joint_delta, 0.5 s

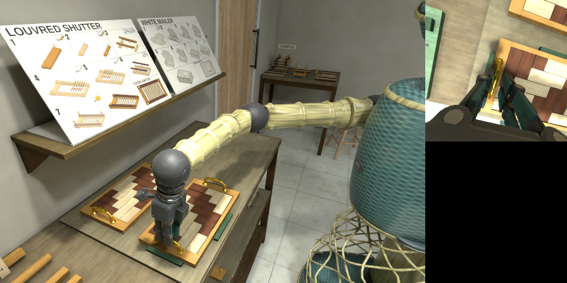R joints 90 -9 97 62 78 96 89, 800 326 83, 14 -5 -99, -33 -94 0, 21. Torso joints 516. Camera 617 797 634, 11 -87 -47, -99 -13 0

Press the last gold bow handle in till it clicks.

R493493532451552519463500
